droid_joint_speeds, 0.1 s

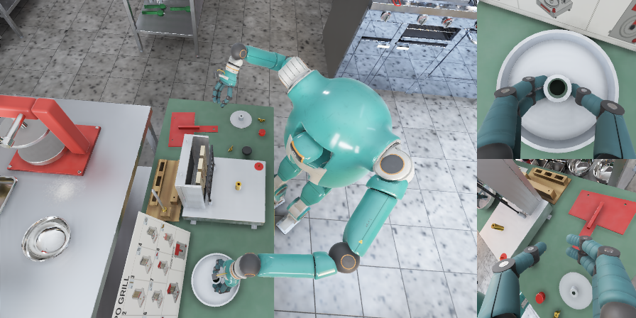R joints -32 31 62 137 89 -85 88, 207 -462 217, 61 23 -76, -3 -95 -31, 30, tips 0 -24 145, 12 23 146, -12 23 147. L joints 67 35 -57 65 -125 54 -72, 657 124 49, 44 -20 -87, -43 -90 -1, 30, tips 0 27 144, 12 -21 146, -12 -21 146. Torso joints 468. Base. Camera 690 204 1174, -33 -35 -88, -78 62 5

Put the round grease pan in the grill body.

[0.00, 0.00, 0.00, -0.01, 0.00, 0.00, -0.01, 0.76, 0.000, 0.000, 0.000, 0.000, 0.000, 0.000, 0.000, 0.000, 0.000, 0.11, 0.05, 0.01, -0.11, 0.71, 0.02, -1.29, 0.88, 0.000, 0.000, 0.000, 0.000, 0.000, 0.000, 0.000, 0.000, 0.000, 0.000, 0.000, 0.000, 0.00]
